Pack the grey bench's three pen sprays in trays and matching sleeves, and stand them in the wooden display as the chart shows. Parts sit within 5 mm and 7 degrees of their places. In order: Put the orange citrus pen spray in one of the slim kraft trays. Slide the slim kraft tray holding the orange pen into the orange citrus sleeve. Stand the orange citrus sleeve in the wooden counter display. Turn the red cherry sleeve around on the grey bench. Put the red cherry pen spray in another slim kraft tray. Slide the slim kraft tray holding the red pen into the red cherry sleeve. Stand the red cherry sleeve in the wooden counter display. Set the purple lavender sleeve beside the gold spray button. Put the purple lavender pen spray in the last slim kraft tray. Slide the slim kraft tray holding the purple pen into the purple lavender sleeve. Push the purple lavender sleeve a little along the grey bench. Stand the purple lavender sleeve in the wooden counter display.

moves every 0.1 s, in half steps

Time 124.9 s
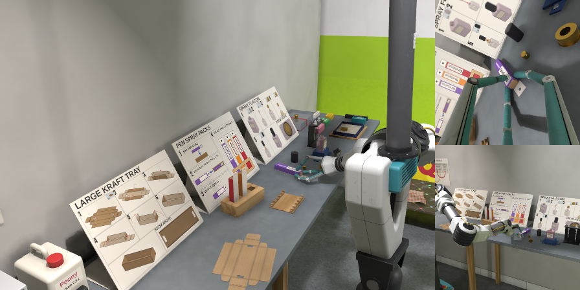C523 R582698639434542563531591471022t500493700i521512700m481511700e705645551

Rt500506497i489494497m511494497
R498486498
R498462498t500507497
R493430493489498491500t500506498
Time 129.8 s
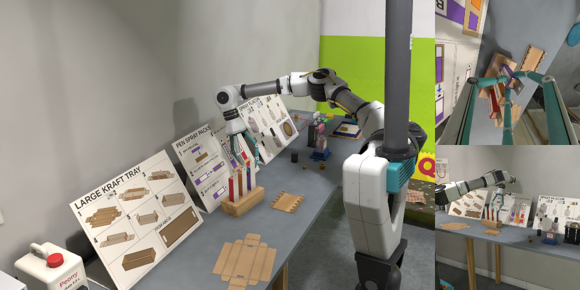C523 R523670596525594478568467434021t500494699i521511700m482511700e592590594

Rt500498500i501501499m499501499
Rt500497500i502502500m498502500
R498496498t500487500i507504500m493504500
Rt500480500i510506500m490505500
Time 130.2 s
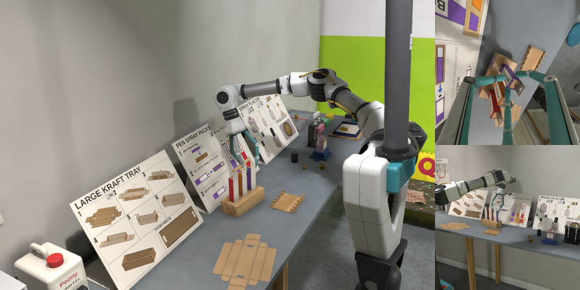C523 R523670596525594478568467434034t500485699i525514700m477514700e592590594

Ri507504500m493504500
Ri502501500m498501500
R500498498i498499500m502499500
Ri497498500m503498500
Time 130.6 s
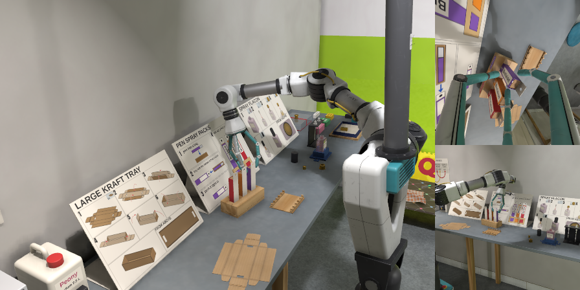C523 R523670596525594478568467434049t500472699i529517700m473516700e592590594

Ri496498500
R498494498i496498500
R500478498
R498456498
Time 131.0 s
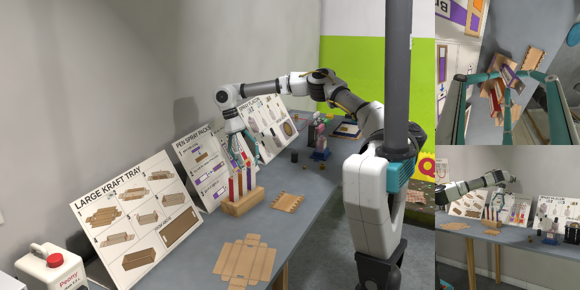C523 R522668597525594478568466434044t500472699i525514700m475515699e591590593

R494424501
R490398505
R490386505e478458478
R494386501e478458478
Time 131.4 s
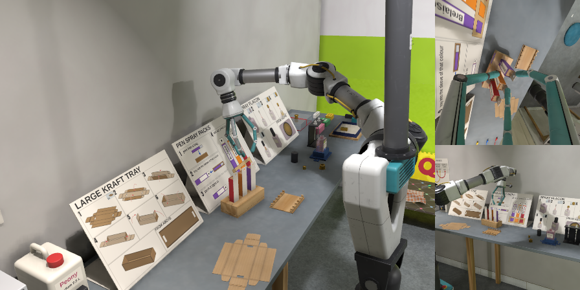C523 R521654598525594478568467434044t500472699i524514700m475515699e590584591

R498404498e480462480
R500430498
R500458498
hold
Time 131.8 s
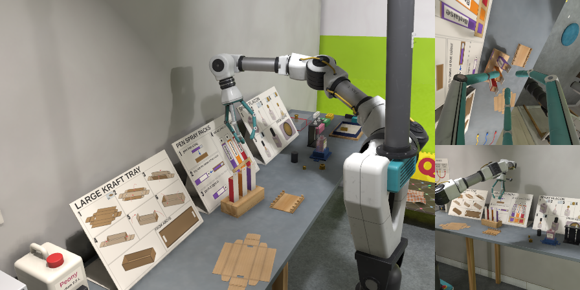C523 R521640598525594478568467434044t500472699i524514700m475515699e588578588

hold
hold
hold
hold
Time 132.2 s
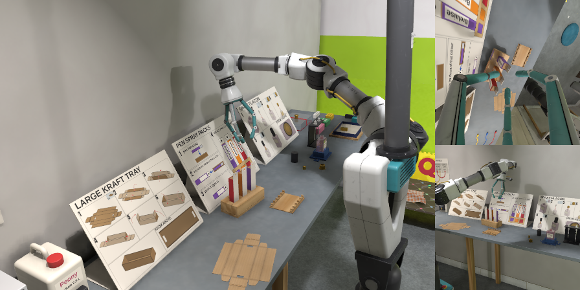C523 R520640598525594478568467434044t500472699i524514700m475515699e588578588

hold
hold
hold
hold
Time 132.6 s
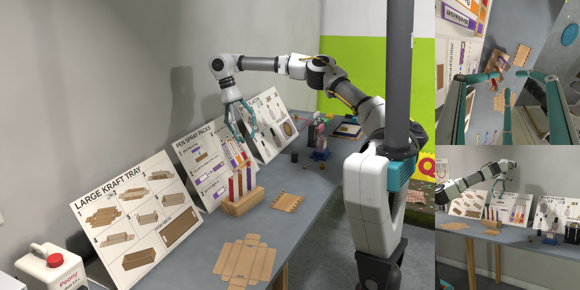C523 R520640598525594478568467434044t500472699i524514700m475515699e588578588

done
